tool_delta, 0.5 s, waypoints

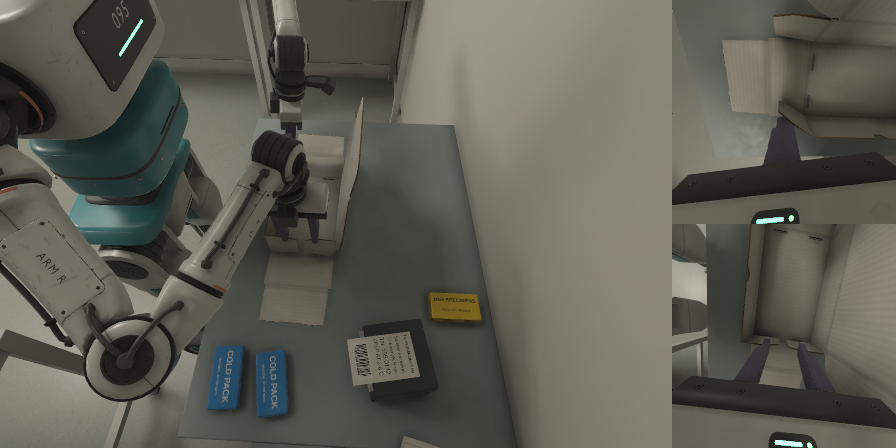R -74 618 369, 3 100 9, 100 -2 -8, 51. L -117 647 650, -11 99 -1, 10 0 -100, 0. Base. Camera 703, 0 84 54, 100 0 0

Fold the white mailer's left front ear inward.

R497499515502500500502 L527561505476514501500 B499500500
